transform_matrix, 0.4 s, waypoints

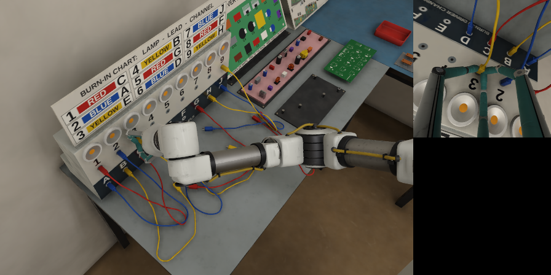R 739 -79 155, 67 -12 -73, 19 98 1, 6, tips 0 -14 198, 5 6 196, -2 6 196. Base. Camera 266 264 957, 32 -48 -82, -82 -57 1
matrix: -0.721 0.186 0.668 0.739 0.143 0.983 -0.119 -0.079 -0.678 0.010 -0.735 0.155; gripper: 0.006; thumb: 0.000 -0.014 0.198; index: 0.005 0.006 0.196; middle: -0.002 0.006 0.196
base: 0.000 0.000 0.000

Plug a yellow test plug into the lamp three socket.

matrix: -0.695 0.178 0.697 0.751 0.139 0.984 -0.113 -0.079 -0.705 0.019 -0.709 0.157; gripper: 0.037; thumb: 0.000 0.017 0.185; index: -0.025 -0.014 0.178; middle: 0.025 -0.016 0.178
